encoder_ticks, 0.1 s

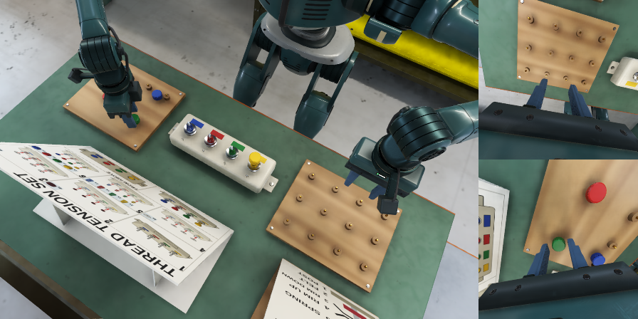R joints 101 43 -110 94 -83 78 -78, 494 -221 42, 0 0 -100, -80 -60 0, 37. L joints 115 69 -108 111 -79 92 -138, 406 329 129, -1 0 -100, 1 -100 0, 42. Torso joints 361. Base. Camera 734 225 706, -38 -21 -90, -53 85 3
3195,2539,799,3117,1107,2930,1160,37,3357,2834,818,3316,1144,3094,473,42,361,0,0,2048

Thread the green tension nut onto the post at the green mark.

3183,2539,795,3118,1098,2918,1164,37,3357,2835,818,3316,1144,3094,473,42,361,0,0,2048
